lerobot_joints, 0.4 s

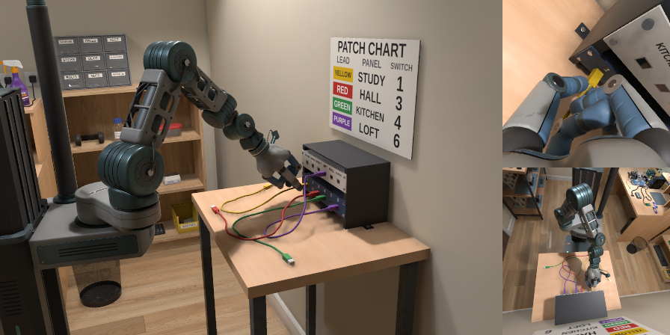R joints 57 -99 26 115 22 4 116, 602 92 905, 65 8 -75, 12 -99 1, 2, tips 0 -9 158, -15 0 129, 0 12 159, 23 0 97. Torso joints 562. Base. Camera 233 -1149 1372, 18 94 -30, 98 -20 -4
{"j1.pos": 57.2, "j2.pos": -98.5, "j3.pos": 25.7, "j4.pos": 114.7, "j5.pos": 22.0, "j6.pos": 3.6, "j7.pos": 115.6, "grip.pos": 1, "thumb_x.pos": 0.0, "thumb_y.pos": -8.8, "thumb_z.pos": 158.3, "index_x.pos": -14.9, "index_y.pos": 0.0, "index_z.pos": 129.4, "middle_x.pos": 0.0, "middle_y.pos": 12.5, "middle_z.pos": 158.5, "ring_x.pos": 22.7, "ring_y.pos": 0.0, "ring_z.pos": 96.7, "t1.pos": 562.3, "forward.pos": 0.0, "left.pos": 0.0, "turn_left.pos": 0.0}

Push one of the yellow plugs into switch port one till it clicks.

{"j1.pos": 57.6, "j2.pos": -99.2, "j3.pos": 25.6, "j4.pos": 115.6, "j5.pos": 22.5, "j6.pos": 2.3, "j7.pos": 116.2, "grip.pos": 0, "thumb_x.pos": 0.0, "thumb_y.pos": -6.2, "thumb_z.pos": 153.4, "index_x.pos": -17.8, "index_y.pos": 0.0, "index_z.pos": 126.8, "middle_x.pos": 0.0, "middle_y.pos": -0.8, "middle_z.pos": 151.2, "ring_x.pos": 23.5, "ring_y.pos": 0.0, "ring_z.pos": 98.3, "t1.pos": 562.2, "forward.pos": 0.0, "left.pos": 0.0, "turn_left.pos": 0.0}
